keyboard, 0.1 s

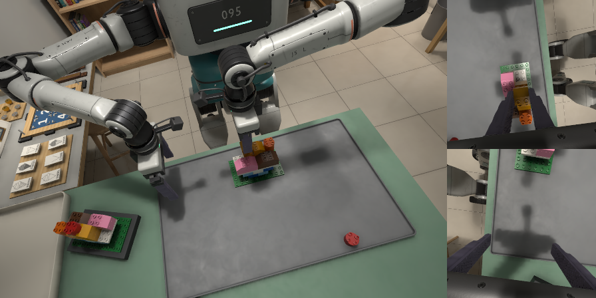R -243 588 294, 0 100 0, 22 0 -98, 128. L -20 549 356, 0 100 0, -21 0 98, 30. Base. Camera 1470, -13 84 52, 99 15 0

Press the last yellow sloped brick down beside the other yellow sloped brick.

L> f6 x30
